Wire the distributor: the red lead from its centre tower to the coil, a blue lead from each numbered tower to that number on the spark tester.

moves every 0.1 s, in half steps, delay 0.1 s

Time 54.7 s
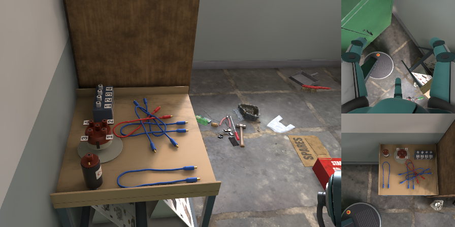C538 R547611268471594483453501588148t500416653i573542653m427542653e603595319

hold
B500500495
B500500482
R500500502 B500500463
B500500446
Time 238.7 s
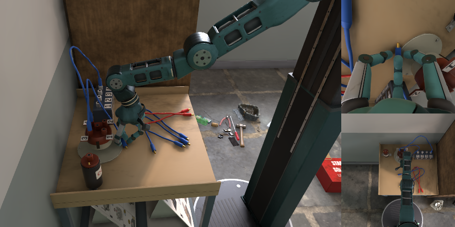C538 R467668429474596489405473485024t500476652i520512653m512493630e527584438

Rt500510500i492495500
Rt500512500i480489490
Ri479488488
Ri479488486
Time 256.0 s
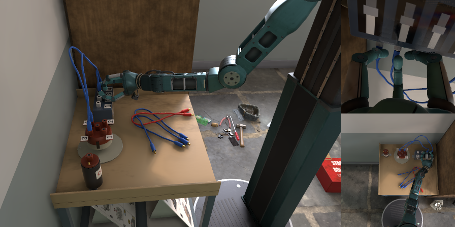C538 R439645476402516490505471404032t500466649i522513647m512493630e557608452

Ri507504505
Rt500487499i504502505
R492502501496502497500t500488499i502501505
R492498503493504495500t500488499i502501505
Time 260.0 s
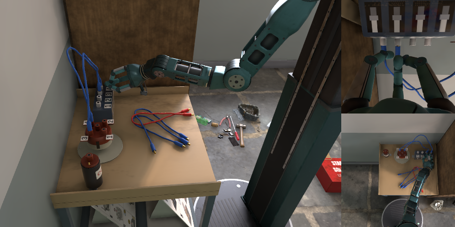C538 R446642478406533490493453412007t500480654i499500642m513492627e563611452

hold
R500500498
R500500498
hold
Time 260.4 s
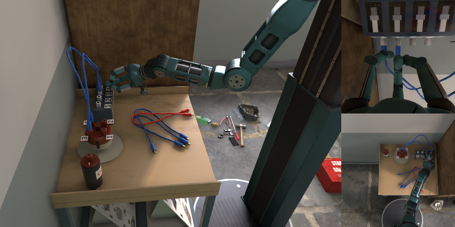C538 R446642479406533490493453412007t500480654i499500642m513492627e563611452

hold
Rt500482502i495497502
Rt500483499i516510508
Rt500502497i518510508
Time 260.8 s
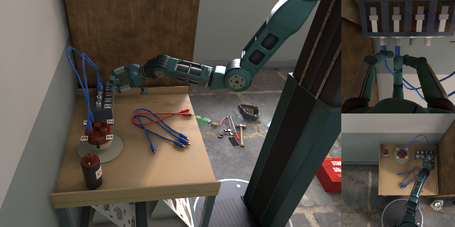C538 R446642478406533490493453412010t500476655i499500643m513492627e563611452

Rt500511496
Rt500514495i511506503
Rt500508495
Rt500504497i504502501
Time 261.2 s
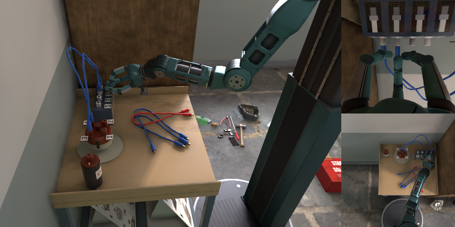C538 R446642478406533490493453412020t500478651i516509651m512493630e563611452

Rt500499501i502501501
Rt500496503
hold
Rt500499501
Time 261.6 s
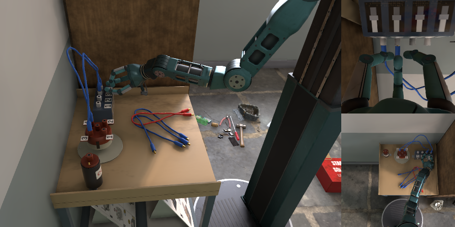C538 R446642478406533490493453412021t500480650i520512652m512493630e563611452

Rt500501499
Rt500501499
R496500499t500499501
R490500499t500497502
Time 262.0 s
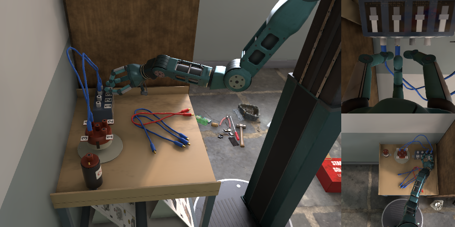C538 R446642478406533490493453412022t500479650i520512652m512493630e563611452

R482500498
R480500497
R478500497
R478500497
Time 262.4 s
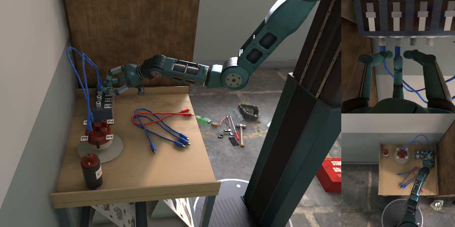C538 R443642478406533490493453412024t500477652i520512652m512493630e560610452

R482500498
R486498498
hold
R498500500
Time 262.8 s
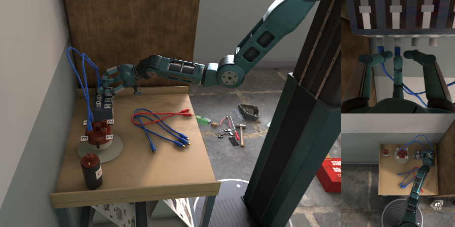C538 R439642478406533490493453412024t500477652i520512652m512493630e556608453

hold
hold
Rt500510500i491495500
Rt500511500i479488489
Ri479488488
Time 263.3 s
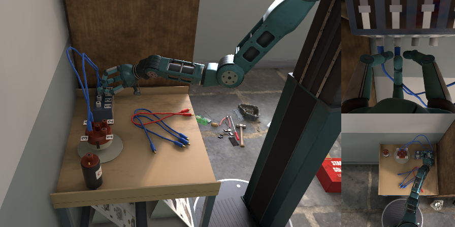C538 R439642478406533490493453412018t500481653i517510653m512493630e556608453

Rt500507500i480488486
Rt500511497i480489485
Rt500516495
Rt500521491
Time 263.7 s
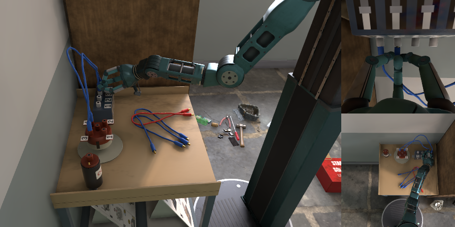C538 R440642478406533490493453412010t500483655i509505649m512493630e556608453

Rt500525486
Rt500525484
hold
hold
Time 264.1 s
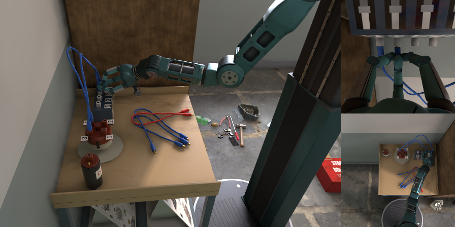C538 R440642478406533490493453412010t500486654i510506650m512493630e556608453

hold
R500506502
R500512500
R500520500
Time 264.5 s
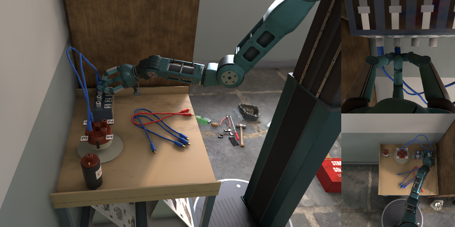C538 R439643478406532490493452412009t500487653i510506650m512493630e556608453

R500524500
R500524500
Rt500501499
R500524500t500504498
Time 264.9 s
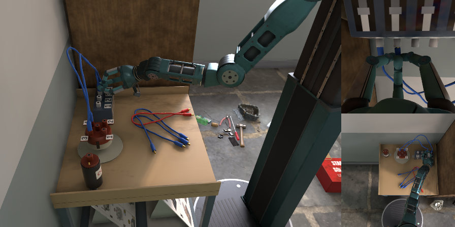C538 R439643478405531490494452412009t500487653i510506649m512493630e556607453

Rt500508495
Rt500516491
Rt500521487
Rt500525485
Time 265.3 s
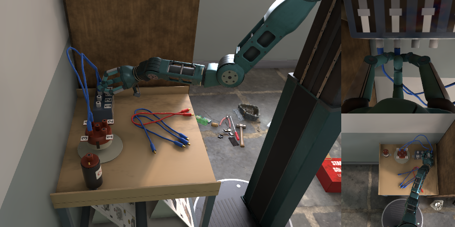C538 R439643478405531490494453412010t500484653i509505649m512493630e556608453

hold
hold
R500522500
R500526500
R502530500
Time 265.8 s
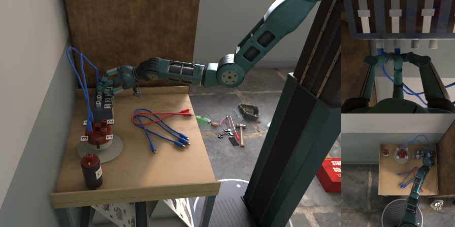C538 R439644478405531490494452412009t500486652i510506649m512493630e556607453

R502534500
hold
hold
R500522500
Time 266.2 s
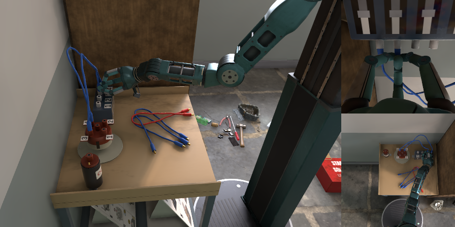C538 R439644478405530490494452412009t500486652i510506649m512493630e555607453

R500512500
R500500500
R502492500
R502490498
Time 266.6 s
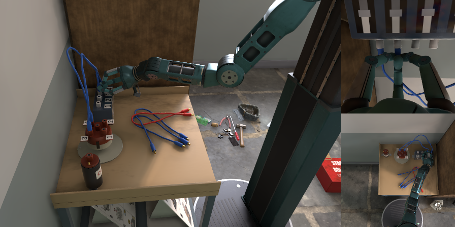C538 R439643478406532490493452412009t500486652i510506649m512493630e556608453

hold
hold
Rt500493500i496498496
Rt500482499i510506498
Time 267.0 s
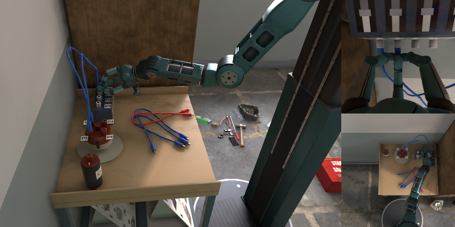C538 R439643478406533490492453412009t500487652i510506649m512493630e556608453

hold
Rt500486498i511506498
Rt500502499i508505503
Rt500509500i503502505
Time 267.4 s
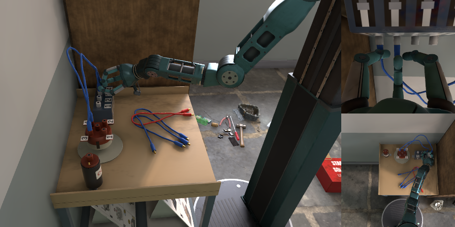C538 R439642477406532490493453412027t500469651i519511647m512493630e556608453

Rt500511499i499500504
Rt500508499i498499503
Rt500505498
hold
